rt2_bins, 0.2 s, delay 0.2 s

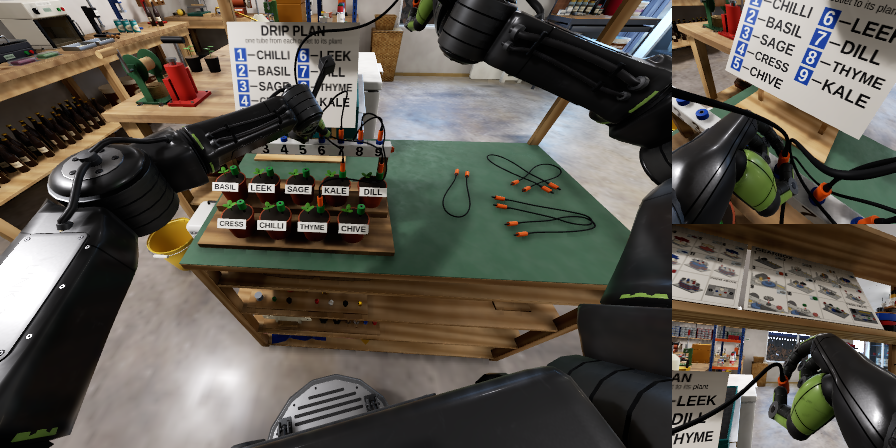R 641 -288 448, 89 8 -45, 42 -52 74, 2, tips 20 33 107, 20 56 108, 6 45 63, -10 43 56, -22 42 51. L 701 -108 195, 38 -58 -72, -82 -57 2, 2, tips 18 -34 106, 19 -56 109, 7 -45 62, -10 -43 56, -22 -42 51. Base. Camera 100 -19 493, 65 -14 -74, -21 -98 0

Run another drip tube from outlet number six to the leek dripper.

0 128 128 128 128 128 128 255 128 128 128 128 128 128 128 128 128 128 128 128 128 128 128 129 128 125 133 123 128 255 128 124 126 129 131 125 128 128 128 127 128 128 128 128 128 128 128 128
